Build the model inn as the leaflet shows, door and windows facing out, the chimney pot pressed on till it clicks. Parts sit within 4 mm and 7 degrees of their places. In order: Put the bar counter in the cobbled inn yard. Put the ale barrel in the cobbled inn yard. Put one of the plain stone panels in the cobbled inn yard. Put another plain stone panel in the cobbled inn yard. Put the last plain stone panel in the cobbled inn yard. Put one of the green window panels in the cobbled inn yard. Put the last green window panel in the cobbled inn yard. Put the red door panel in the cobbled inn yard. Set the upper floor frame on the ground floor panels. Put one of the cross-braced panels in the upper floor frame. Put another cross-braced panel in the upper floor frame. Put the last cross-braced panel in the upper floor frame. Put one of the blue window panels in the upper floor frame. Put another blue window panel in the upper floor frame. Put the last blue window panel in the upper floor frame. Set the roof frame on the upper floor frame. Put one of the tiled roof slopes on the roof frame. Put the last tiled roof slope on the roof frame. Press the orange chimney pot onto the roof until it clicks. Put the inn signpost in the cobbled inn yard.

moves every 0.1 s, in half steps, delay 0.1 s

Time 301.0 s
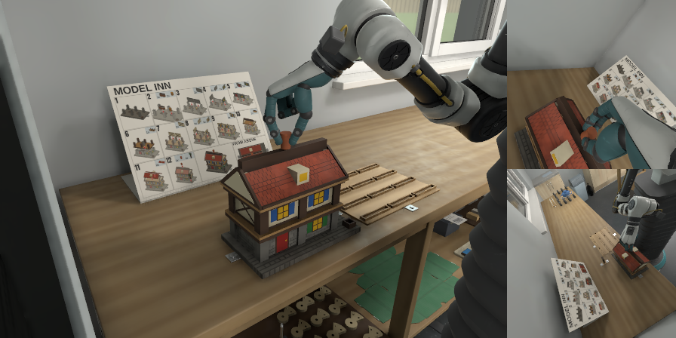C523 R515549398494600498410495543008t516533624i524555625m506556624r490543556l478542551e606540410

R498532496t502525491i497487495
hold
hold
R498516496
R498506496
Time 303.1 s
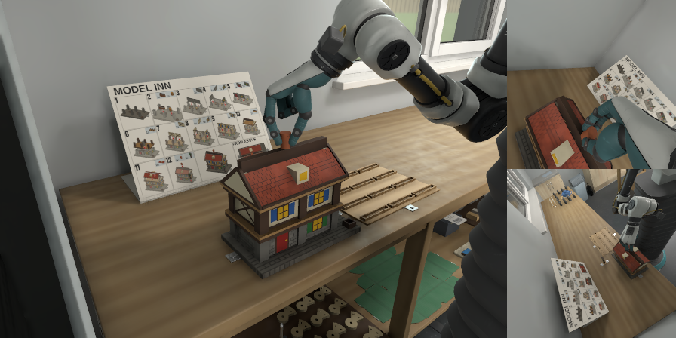C523 R515549398495600498410497543008t515533624i524555626m506556624r490543556l478542551e606540410

Ri497487494
hold
Rt501513496i499493497m500494497
R498498496t500501500i500500501m500500501
Rt500498500i499502500m500502500
Rt500496500i500504500m500504500
Rt500491499i500513499m500511499r500499502l500499501
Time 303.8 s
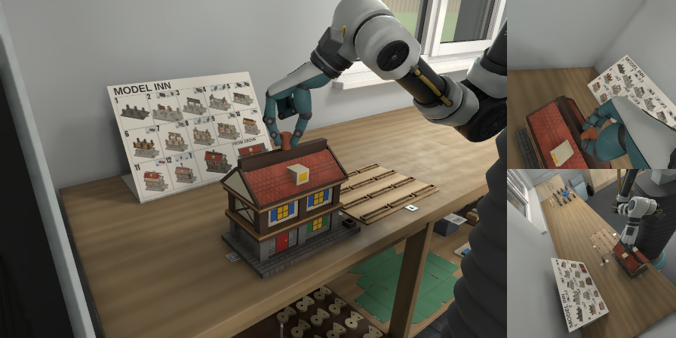C523 R514550398496600498410497543014t514530624i524558626m505559625r490543556l478542551e606541410

Rt501491500i500514499m500512500r500497503l501497503
Rt501496500i499509500m501508501r500499505l500499504
Rt501501500i500502500m501502501r500499503l500499503
Rr500501505l501499506
Ri500499500r500499505
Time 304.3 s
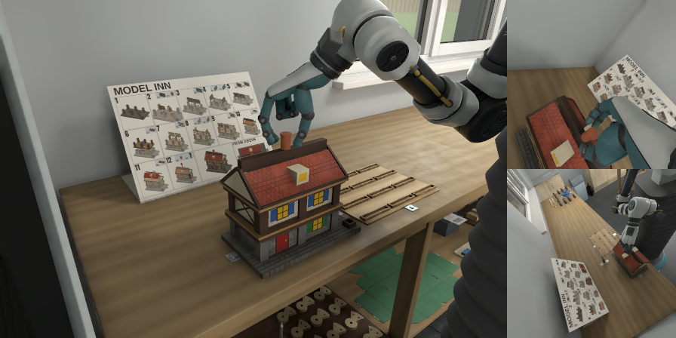C523 R514550398496600498410497543030t515524624i524569625m506569625r490541561l478539556e606541410

Rr500499505
Rr500500502
R500486496r500500501
R500468496
R494442500
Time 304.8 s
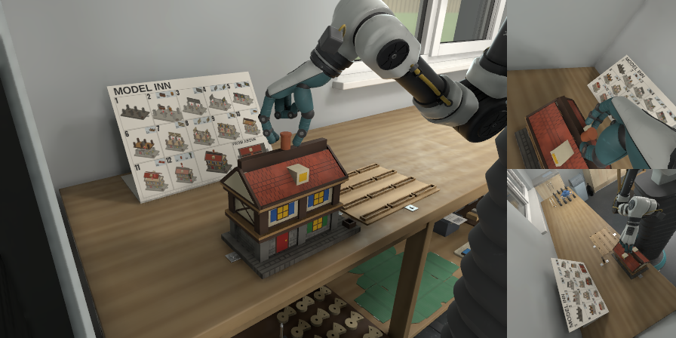C523 R515546398496600498410497543029t515525624i524569625m506569625r490540566l479539559e604540410

R484418505498504502500
R467416514496508502500
R450434523496514502500
R446462526496514502500
R455482519496512502500
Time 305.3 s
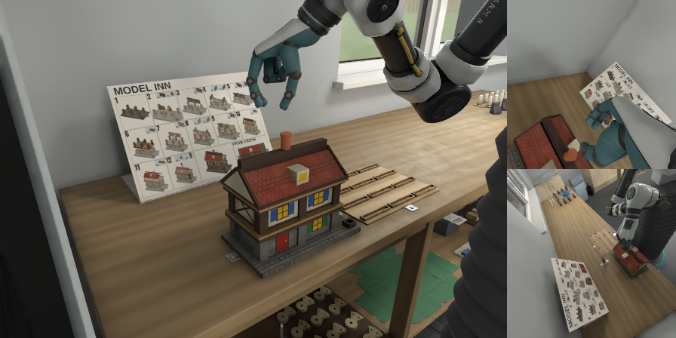C523 R505531403494600496414497551029t515525624i524569625m506569625r490540566l479539559e588532422

R463498519496510502500
R460512529494514504500
R459530547494518504500
R459550563494522506500
R467566572494522506500
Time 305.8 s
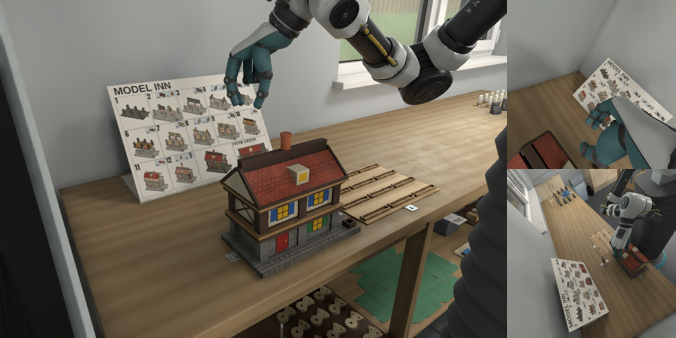C523 R496537412491599492421498561029t515525624i524569625m506569625r490540566l479539559e586524431

R477574575492520505500
R485576571494518506500
R491578570494518506500
R494568558496516506500
R497552546498512504500
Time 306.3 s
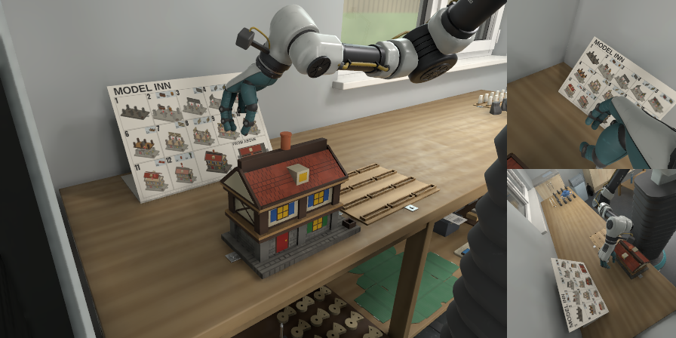C523 R491556430486598487432499573029t515525624i524569625m506569625r490540566l479539559e593517441

R500532526498506502500
hold
hold
hold
B499500500
B491502500
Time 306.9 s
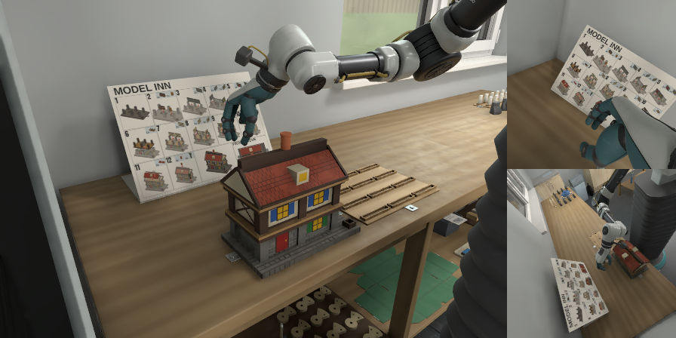C523 R491560434484598487434500575029t515525624i524569625m506569625r490540566l479539559e595517441

B477505500
R506494498 B462509500
B451511500
B447512500
B449512500
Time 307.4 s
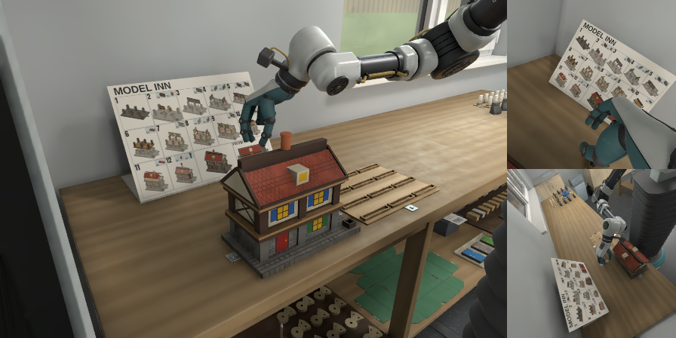C523 R512560434484598487433499575029t515525624i524569625m506569625r490540566l479539559e616515443

R494500500500502500500 B457510500
B471507500
B487503500
hold
hold
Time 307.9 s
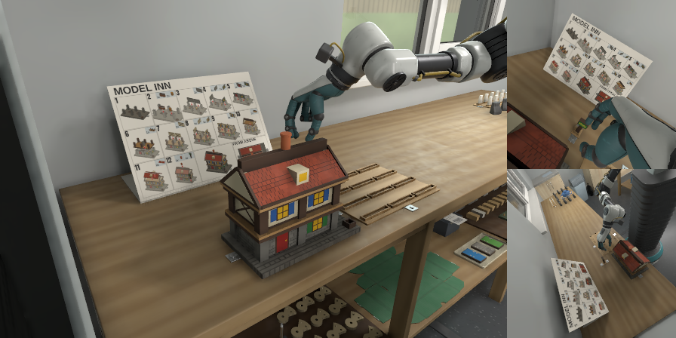C523 R526560434484598487434499575029t515525624i524569625m506569625r490540566l479539559e628519440

hold
hold
hold
hold
hold
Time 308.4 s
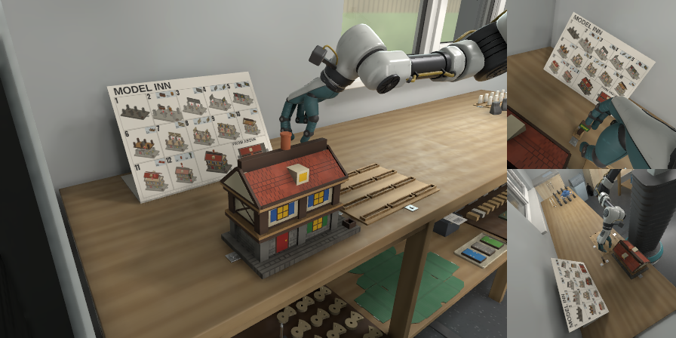C523 R525560434484598487434499575029t515525624i524569625m506569625r490540566l479539559e629517441

hold
hold
R487508513498504502500
R478518527498510504500
R471526538496514504500
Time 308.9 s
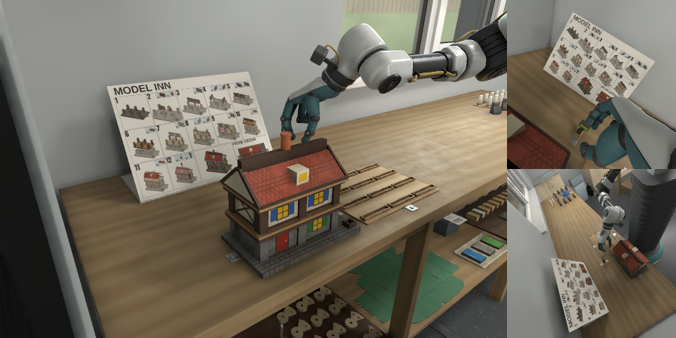C523 R524562436483598486435499576029t515525624i524569625m506569625r490540566l479539559e627518440

R469526540496514504500
R472526534498512504500
R478526527500508504500
R487532517500506502500
R493534510
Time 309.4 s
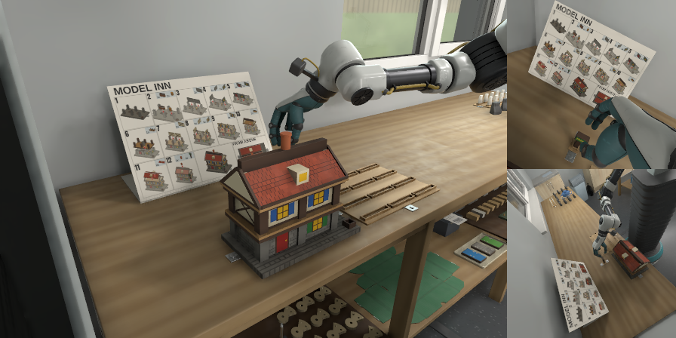C523 R517570445479597486443500582029t515525624i524569625m506569625r490540566l479539559e623523434

R498526504
hold
hold
hold
hold
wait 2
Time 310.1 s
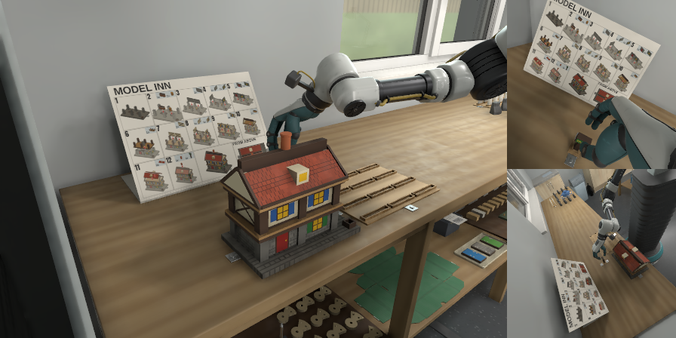C523 R516573446479597486444500583029t515525624i524569625m506569625r490540566l479539559e622525431

R502494500
hold
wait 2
R500516496t500503500i500497500m500498500
R502534496498502502500i500498500
R502544494i500498500
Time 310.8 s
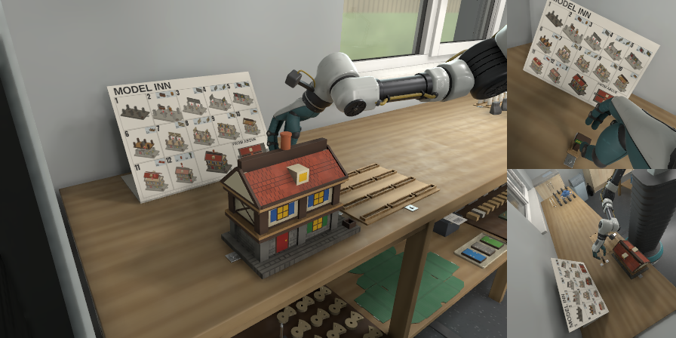C523 R516575446479597486444500583027t515526624i524567625m506568625r490540566l479539559e622526430

R502538496t500502500i500498500m500498500
R500524498t500499500i501500500m500499500
Rt499500500i501500500
R500498498i500501500m500501500
hold
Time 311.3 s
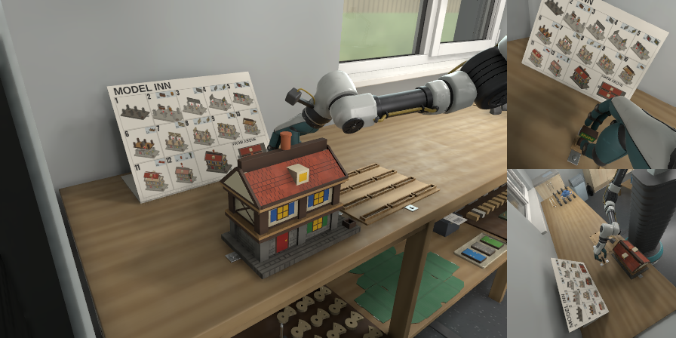C523 R516582445478596485444500583024t515527624i524567625m506567625r490540566l479539559e622529427

hold
Rt500504500i500495500m500495500
hold
Rt500504500i500495500m500495500
Rt500503500i500495500m500495500
Rt500503500i500495500m500495500
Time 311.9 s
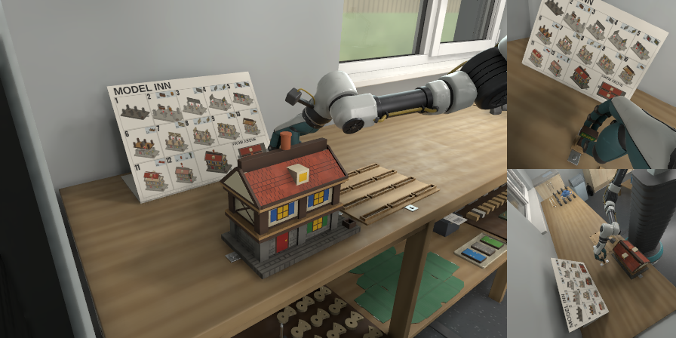C523 R516582445478596485445500583014t515532624i524561626m506561625r490540566l479539559e622529427

Rt500503500i500495500m500495500
Rt500504501i500494500m500494500
Rt500501500i500499500m500499500
Rt501506498i499498499m500498498r500500499l500500499
Rt501510496i499497498m499497497r500500497l500500497
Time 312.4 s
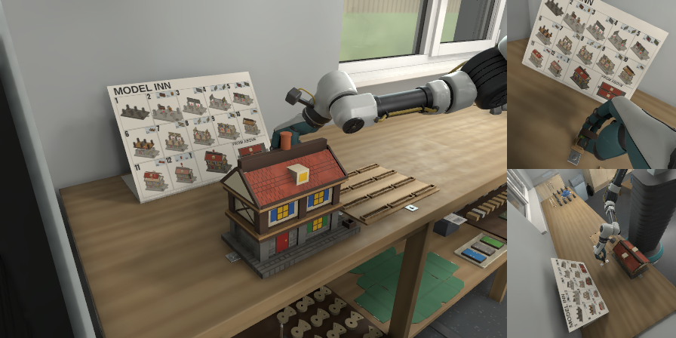C523 R516582445478596485445500583010t515532625i524557626m507557626r490540566l479539559e622529427

R500486498l501500497
R500464498t501509497i499495498m499494498r500500497
R511438491t501509498r500500497l501501497
R527420480
R551426459m500495498r500500497
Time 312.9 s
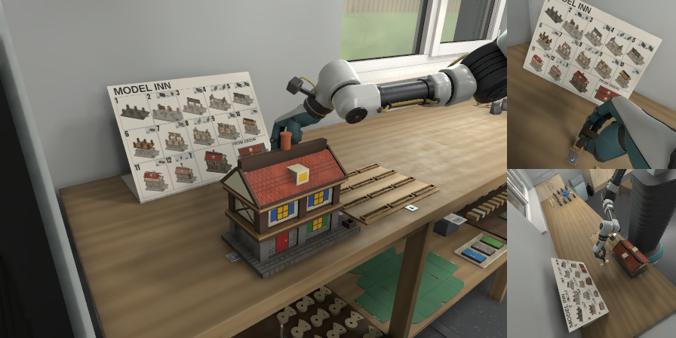C523 R520570443478596485445500583008t515533624i524556625m506556625r490540561l479540554e625524433

R572452439r500500497l500500498
R587480426
R592494420
R592498418r500501498l500501499
R592502418
